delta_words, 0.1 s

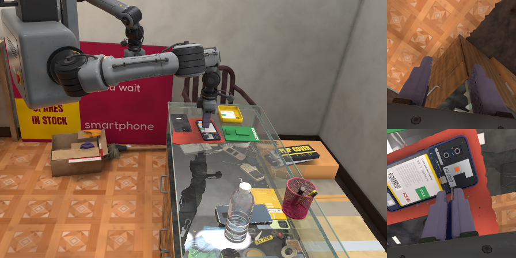R 116 703 1269, 0 100 0, 6 0 -100, 9. L -235 661 1649, 0 100 -1, 83 0 56, 50. Base. Camera 1723, 5 50 87, 100 -9 0

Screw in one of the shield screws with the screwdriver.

R left 1 down 2 near 2 cw 29 close 9 L right 0 B500500500
